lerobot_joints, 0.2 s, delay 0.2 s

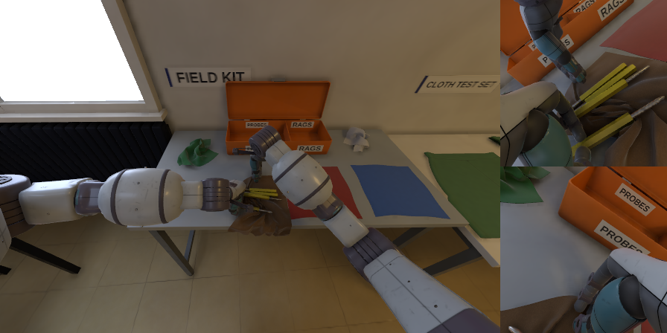R joints 61 17 -41 96 23 -96 41, 734 -27 843, -24 0 -97, 97 0 -24, 5, tips 21 45 153, 30 70 155, 6 71 155. L joints 88 44 -96 123 27 -70 78, 595 49 823, -1 0 -100, -98 22 1, 1, tips 25 -41 134, 27 -70 136, 8 -56 78. Torso joints 482. Base. Head 0 45. Camera 196 0 1447, 71 0 -71, 0 -100 0
{"right_j1.pos": 60.7, "right_j2.pos": 17.2, "right_j3.pos": -41.0, "right_j4.pos": 96.5, "right_j5.pos": 22.6, "right_j6.pos": -96.0, "right_j7.pos": 41.4, "right_grip.pos": 5, "right_thumb_x.pos": 21.4, "right_thumb_y.pos": 44.9, "right_thumb_z.pos": 153.5, "right_index_x.pos": 30.3, "right_index_y.pos": 70.5, "right_index_z.pos": 154.6, "right_middle_x.pos": 5.9, "right_middle_y.pos": 70.8, "right_middle_z.pos": 154.6, "left_j1.pos": 88.4, "left_j2.pos": 44.3, "left_j3.pos": -95.8, "left_j4.pos": 122.6, "left_j5.pos": 26.5, "left_j6.pos": -69.8, "left_j7.pos": 78.3, "left_grip.pos": 1, "left_thumb_x.pos": 24.9, "left_thumb_y.pos": -41.3, "left_thumb_z.pos": 133.6, "left_index_x.pos": 27.4, "left_index_y.pos": -70.0, "left_index_z.pos": 135.5, "left_middle_x.pos": 8.4, "left_middle_y.pos": -56.2, "left_middle_z.pos": 78.4, "t1.pos": 481.6, "forward.pos": 0.0, "left.pos": 0.0, "turn_left.pos": 0.0, "pan.pos": 0.1, "tilt.pos": 45.1}

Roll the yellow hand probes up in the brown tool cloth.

{"right_j1.pos": 60.7, "right_j2.pos": 17.2, "right_j3.pos": -41.1, "right_j4.pos": 96.3, "right_j5.pos": 22.6, "right_j6.pos": -96.0, "right_j7.pos": 41.4, "right_grip.pos": 6, "right_thumb_x.pos": 21.3, "right_thumb_y.pos": 45.5, "right_thumb_z.pos": 153.2, "right_index_x.pos": 30.8, "right_index_y.pos": 73.5, "right_index_z.pos": 155.6, "right_middle_x.pos": 5.2, "right_middle_y.pos": 70.5, "right_middle_z.pos": 154.6, "left_j1.pos": 88.4, "left_j2.pos": 45.6, "left_j3.pos": -95.6, "left_j4.pos": 122.7, "left_j5.pos": 26.7, "left_j6.pos": -69.0, "left_j7.pos": 77.6, "left_grip.pos": 0, "left_thumb_x.pos": 25.7, "left_thumb_y.pos": -45.7, "left_thumb_z.pos": 132.3, "left_index_x.pos": 28.1, "left_index_y.pos": -65.5, "left_index_z.pos": 133.5, "left_middle_x.pos": 8.4, "left_middle_y.pos": -56.2, "left_middle_z.pos": 78.3, "t1.pos": 481.5, "forward.pos": -0.1, "left.pos": 0.0, "turn_left.pos": 0.0, "pan.pos": 0.1, "tilt.pos": 45.0}
